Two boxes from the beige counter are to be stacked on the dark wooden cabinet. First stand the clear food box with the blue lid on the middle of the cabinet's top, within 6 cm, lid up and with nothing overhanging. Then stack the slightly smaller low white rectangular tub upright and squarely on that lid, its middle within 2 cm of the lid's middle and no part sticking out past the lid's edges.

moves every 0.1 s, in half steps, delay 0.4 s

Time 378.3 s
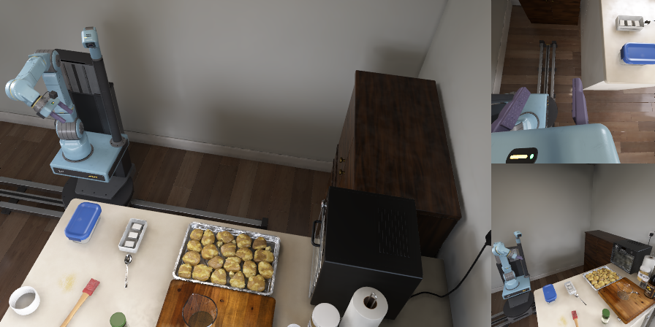C547 R322806585575564483497478402072e280792673

hold
R500498500
R500490500e500490500
R500482500e500480500
R500472500e500470500
R500466500e500464500
R500456500e500460500
R500450500e500458498
R500450500e500458498
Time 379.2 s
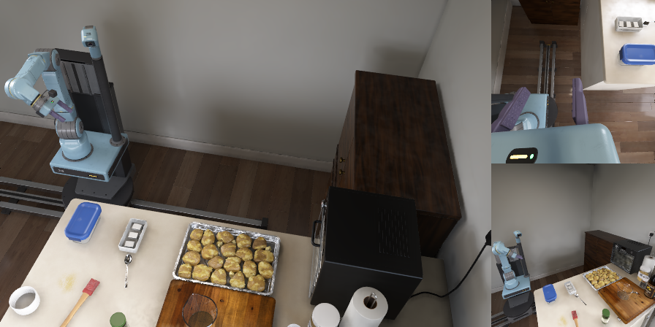C547 R322803585575564483497478402072e280790673

R500454500e500458500
R500458500e500458500
R500460500e500458500
R500458500e500458500
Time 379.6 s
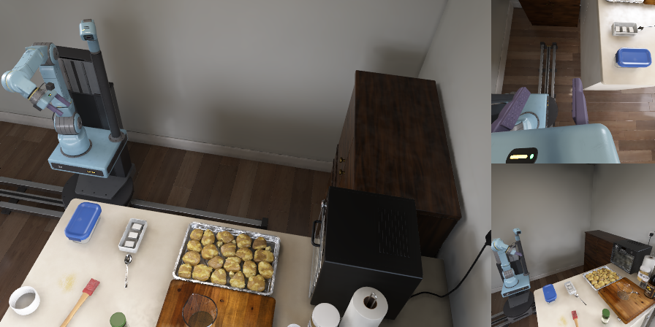C547 R322794585575564483497478402072e280781673

R500456500e500458500
R500458500e500458500
R500458500e500458500
R500462500e500460502
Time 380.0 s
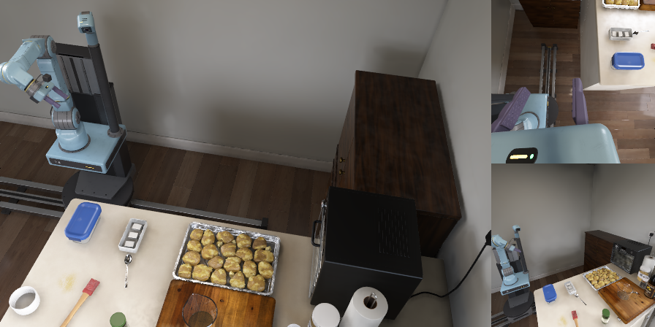C547 R322784585575564483497478402072e280772673

R500458500e500460500
R500460500e500460500
R500462500e500460502
R500462500e500460500
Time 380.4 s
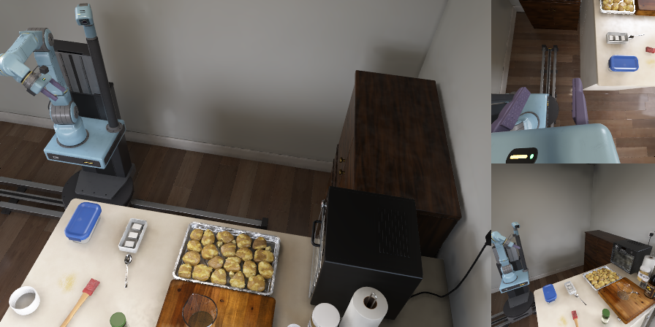C547 R322775585575564483497478402072e280763673

R500460500e500460500
R500458500e500458500
R500460500e500458500
R500458500e500458500
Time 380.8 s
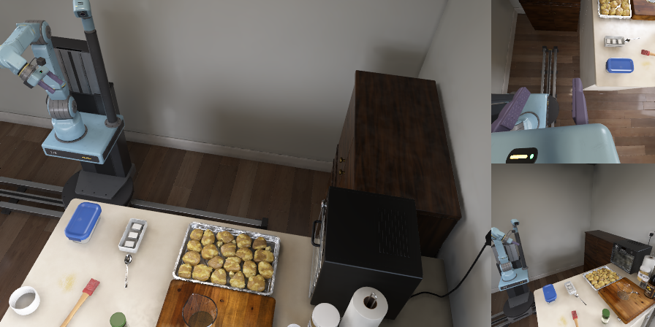C547 R322766585575564483497478402072e280754673

R500458500e500458500
R500460500e500460500
R500462500e500460500
R500460500e500460500
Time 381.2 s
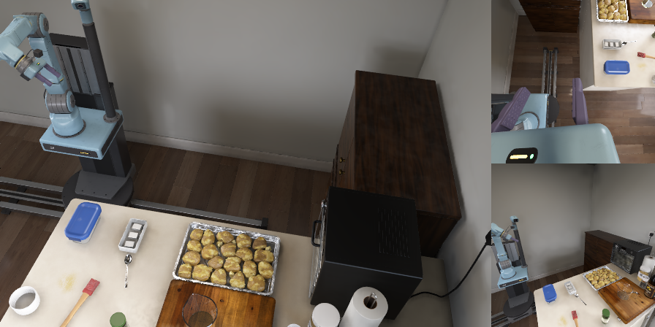C547 R322757585575564483497478402072e280745673

R500464500e500460502
R500470500e499458504
R500480500e499468504
R500490500
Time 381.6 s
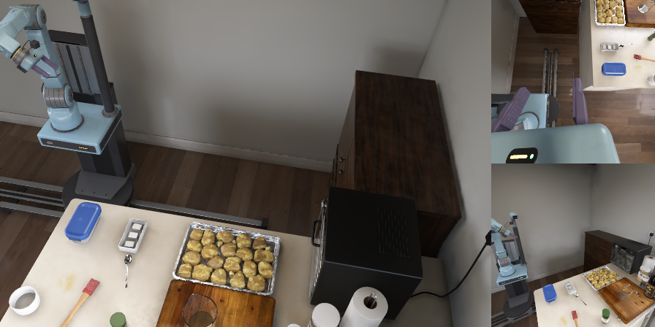C547 R322748585575564483497478402072e280736673

hold
hold
hold
hold
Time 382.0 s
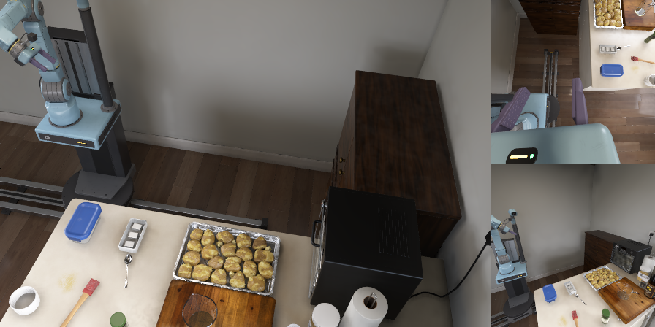C547 R322742585575564483497478402072e280728673

hold
B500503501
B500508502
B500514503
B500519504
R502500500 B500524505
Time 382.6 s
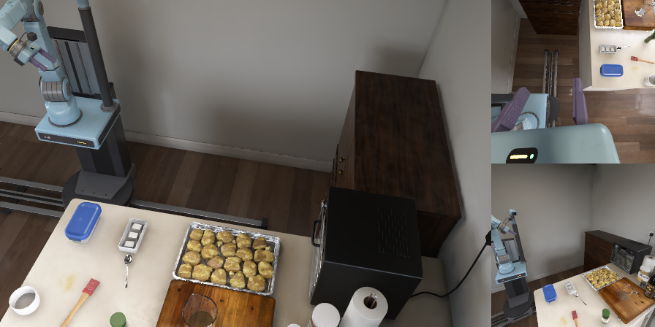C547 R322742585575564483497478402072e280728673

B500529506
B501534507
B501539509
B501543510
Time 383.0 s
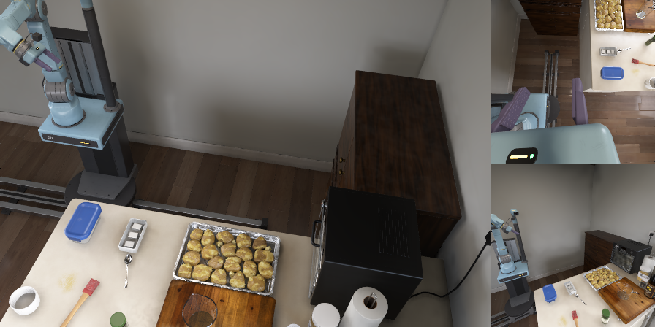C547 R328741585575564484498478402072e285728672

B501547511
B502551511
B503554512
B503558513
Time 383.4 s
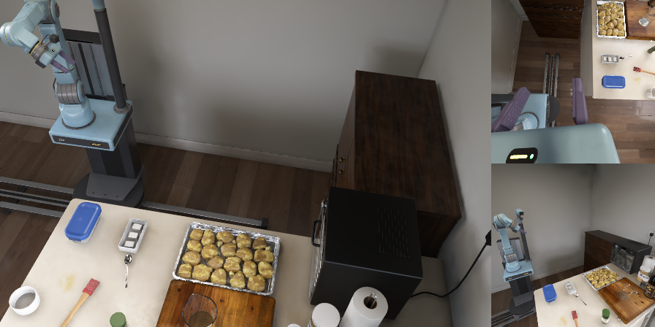C547 R345742583575564486500478402072e300728670

B504561513
B505564514
B506566515
B507569515
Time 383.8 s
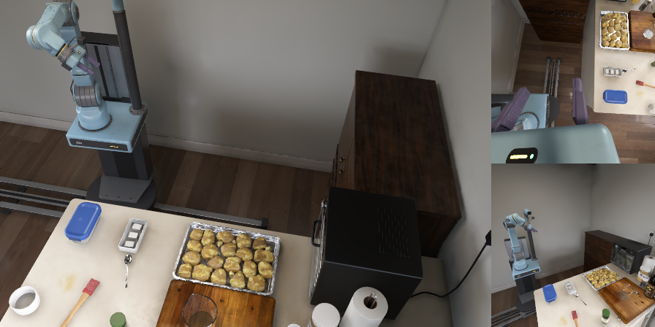C547 R370742581576564488503478402072e322728666

B507570515
B508571516
B510572516
B511573516
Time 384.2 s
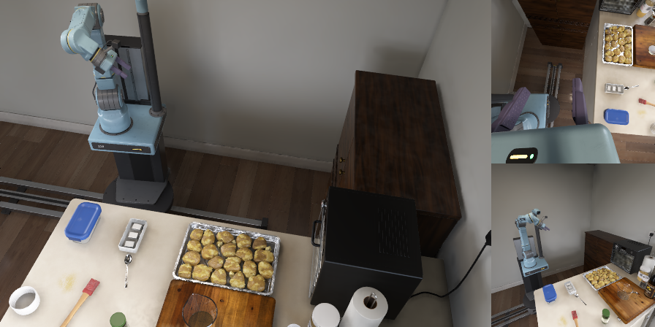C547 R401741578576564491508478403072e350728661

B511571516
B512570516
B513571516
B513569515
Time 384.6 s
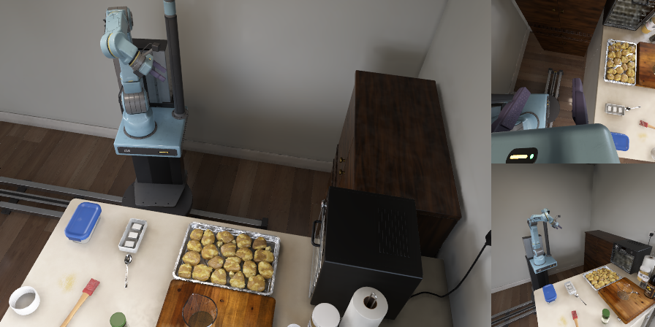C547 R437741575577564495512478403072e382728655

B514567515
B515565515
B514561514
B514559513
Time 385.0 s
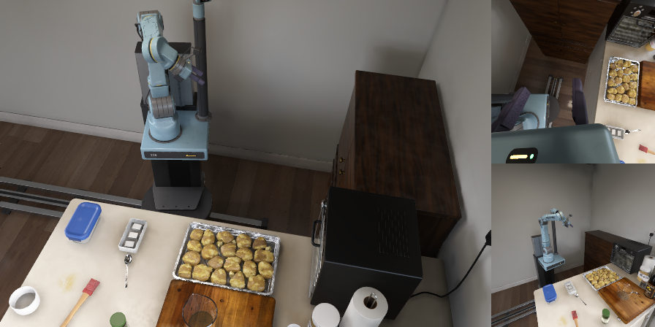C547 R472742572577564499517478404072e413728650

B514556513
B514552512
B514548511
B513544510
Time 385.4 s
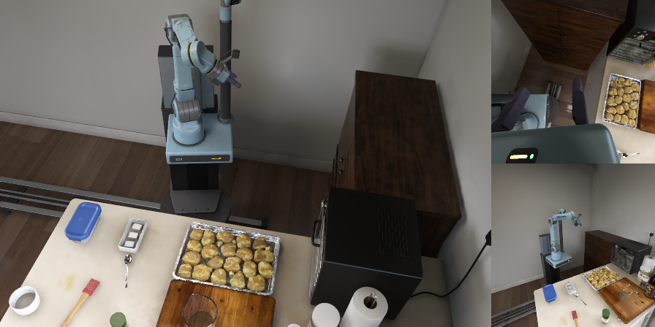C547 R501742570577564502521478405072e442728645

B511540509
B510535508
B510530507
B509526506
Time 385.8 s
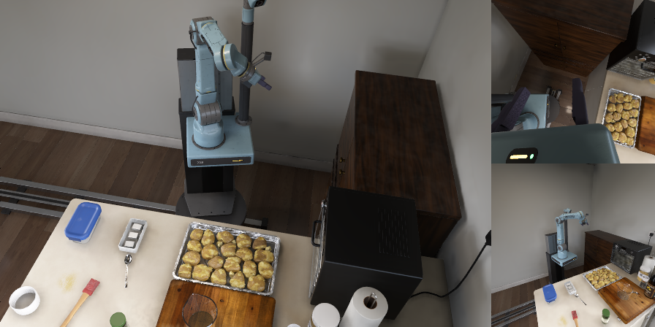C547 R531742568576564505525478406072e466728641

B506521505
B505516504
B504510503
B502505501
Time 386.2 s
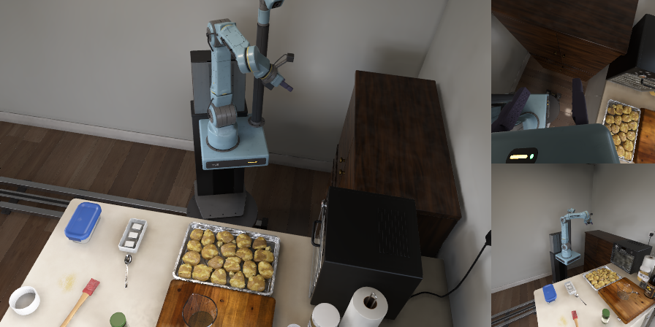C547 R550741567576564507527478406072e483728638

hold
hold
hold
hold
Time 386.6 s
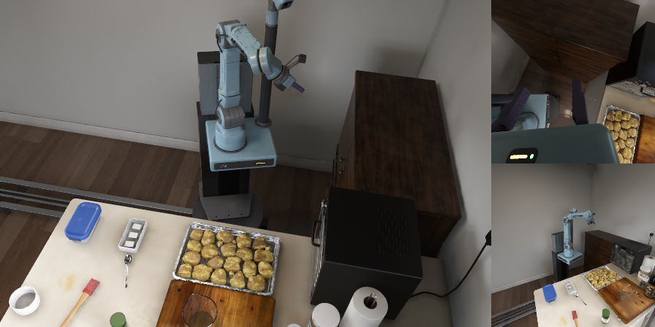C547 R558742566576564508528478407072e491728636

hold
hold
R490504497501504498500
R477508491501508494500
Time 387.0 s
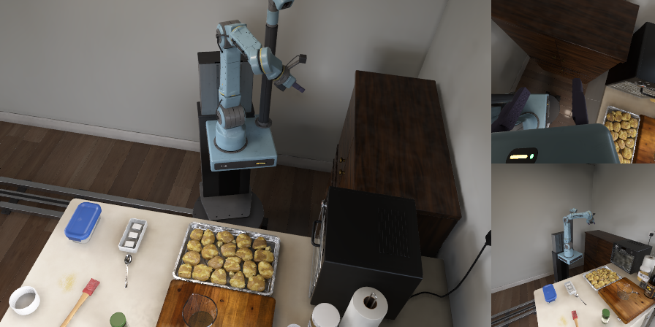C547 R559741566576564508528478407072e491728636

R461512483502514489500
R447516475506520487500
R436520470506526483500
R428524468507530481500
R425524469507532481500
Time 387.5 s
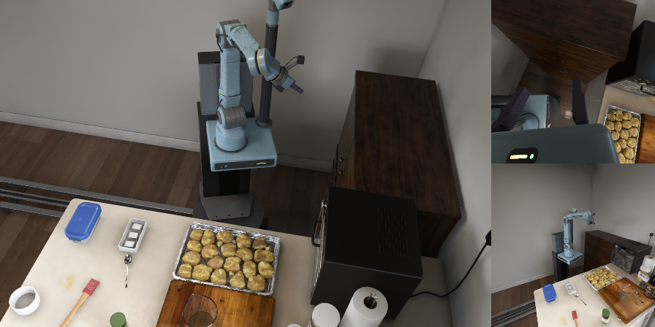C547 R556742565578563506525478406072e490728638

R427524470507530481500
R431522472507530481500
R431522472507530481497
R431524472505530480500
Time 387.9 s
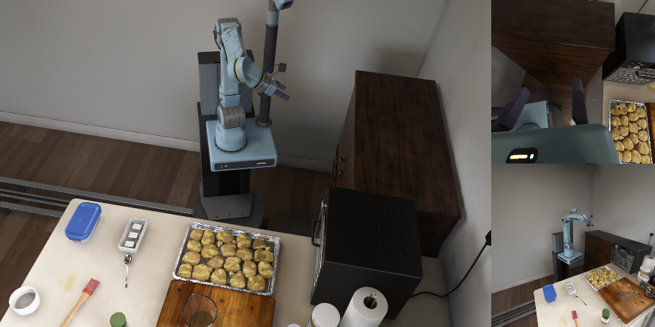C547 R543747559585552493504480402072e488728643

R430524469505532480500
R433522471507530481500
R431524472508530479500
R432524473508530479500
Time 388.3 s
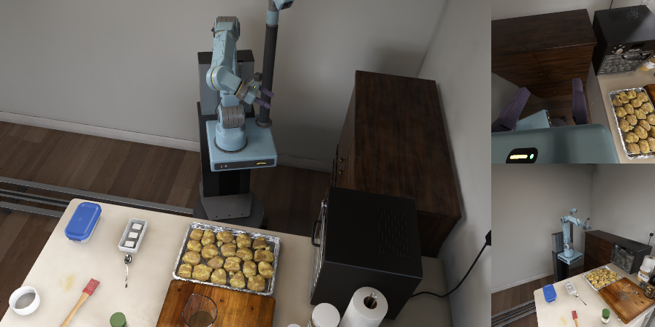C547 R527752553588540476479487403072e487729647

R433524476508530479500
R432524477508530479500
R430524476508530479500
R430524476507530481500
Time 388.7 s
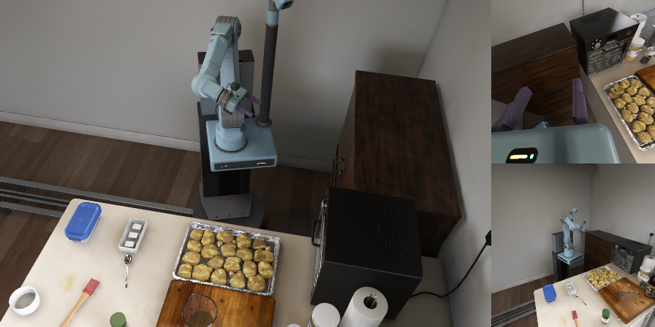C547 R512757547586528457456497410069e487729647

R430526476508530479497
R429528478508530479500
R427530477510530480500
R426528479508530479500
